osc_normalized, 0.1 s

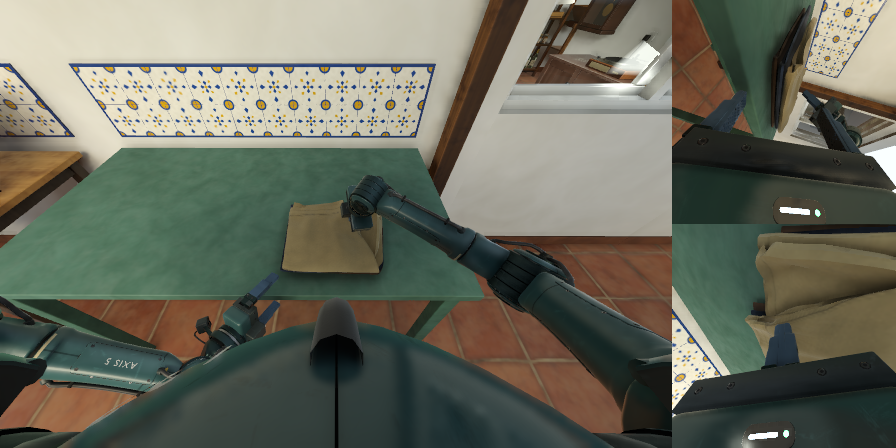R 575 -48 892, 50 10 -86, -85 -14 -51, 0. L 355 153 855, 86 -46 -23, 20 -12 97, 99. Base. Head 0 48. Camera 108 0 1382, 67 0 -74, 0 -100 0

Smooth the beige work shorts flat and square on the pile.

[0.001, 0.001, -0.014, 0.000, 0.000, 0.000, 1.00, 0.000, 0.000, 0.000, 0.000, 0.000, 0.000, -0.79, 0.000, 0.000, 0.000, 0.000, 0.000]
